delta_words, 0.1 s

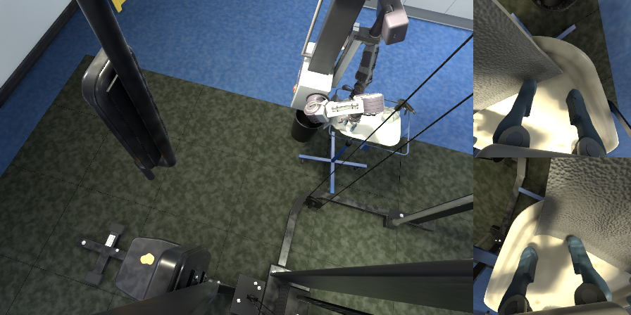R 711 1374 817, 11 99 -3, -49 8 87, 40. L 755 1373 972, 11 99 -3, 86 -8 50, 40. Base. Camera 1526, 3 92 40, 100 -3 0

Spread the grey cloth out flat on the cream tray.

R left 8 up 11 away 2 tipaway 4 ccw 1 tipleft 7 L left 12 up 12 away 1 tipnear 1 ccw 1 tipleft 9 B500500500
